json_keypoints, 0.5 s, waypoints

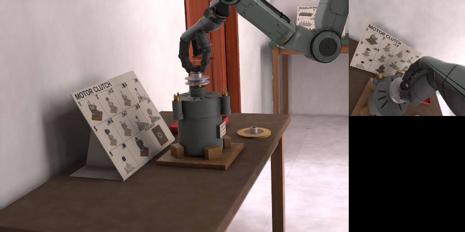R 474 328 301, 0 0 -100, 100 -1 0, 28, tips 20 32 148, 31 79 149, 7 80 149, -13 49 71. Camera -480 1599 539, 62 -75 -24, -78 -63 -7
{"arm": {"points": [474.5, 327.6, 420.7, 450.3, 327.7, 300.8, 498.3, 327.3, 300.7], "thumb": [19.6, 32.1, 148.2], "index": [31.0, 78.7, 149.3], "middle": [7.4, 79.8, 148.9], "ring": [-13.2, 49.4, 71.2]}}

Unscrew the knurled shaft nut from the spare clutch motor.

{"arm": {"points": [475.3, 326.1, 420.8, 460.5, 320.1, 300.8, 489.3, 333.5, 300.8], "thumb": [22.0, 65.0, 136.5], "index": [28.8, 62.8, 144.3], "middle": [7.3, 65.5, 144.0], "ring": [-14.3, 52.3, 67.5]}}
